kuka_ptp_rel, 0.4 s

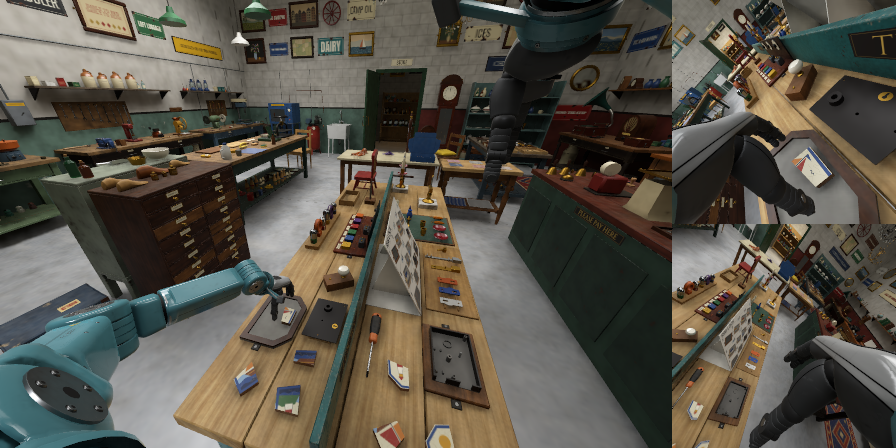R joints 118 -7 -60 59 62 -110 58, 484 46 589, 0 0 -100, 100 0 0, 96, tips 15 -12 123, 21 106 124, 4 106 125. L joints 20 61 -30 82 44 -45 33, 484 501 67, 0 0 -100, -96 -27 0, 88, tips 15 5 124, 21 -98 125, 4 -99 126. Torso joints 438. Base. Camera 108 50 663, 74 48 -47, 55 -84 0

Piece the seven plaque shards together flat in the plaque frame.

L: PTP_REL {A1 0.21, A2 -0.54, A3 -0.11, A4 -0.08, A5 -0.60, A6 -0.22, A7 0.25}
L: GRIP(77.6)
L: SET_thumb({thumb_x -0.1, thumb_y -5.9, thumb_z 0.0})
L: SET_index({index_x 0.0, index_y 5.9, index_z -0.5})
L: SET_middle({middle_x 0.0, middle_y 4.3, middle_z 0.1})
